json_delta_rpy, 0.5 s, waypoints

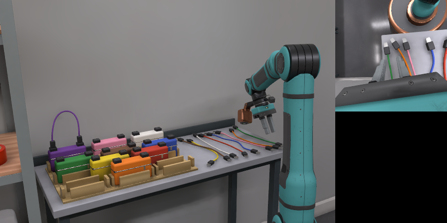R 384 -390 67, -43 9 -90, 18 98 1, 30. Base. Camera -441 1145 645, 67 -69 -27, -72 -69 -3

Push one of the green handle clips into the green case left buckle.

{"arm": {"position": {"x": -7.2, "y": -13.7, "z": -7.6}, "rotation": {"roll": -0.2, "pitch": 1.2, "yaw": -0.1}}, "base": {"forward": -0.1, "left": -0.1, "turn_left": 0.0}}
